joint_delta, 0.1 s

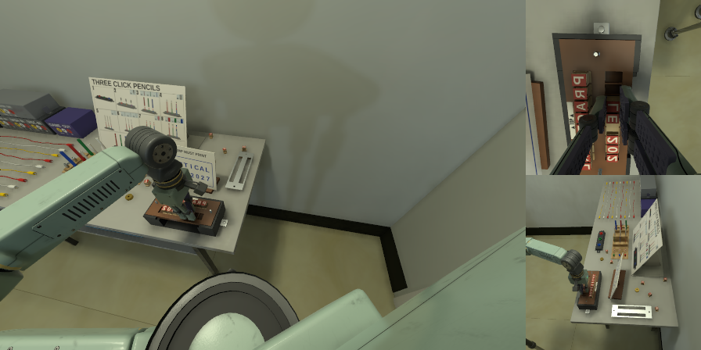R joints -75 96 81 131 79 93 67, 579 52 860, 0 0 -100, -83 56 0, 15. Torso joints 618. Base. Camera 228 -32 1345, 61 -27 -75, -41 -91 0

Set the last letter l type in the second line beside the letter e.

R500500500500500500502485 B500500500
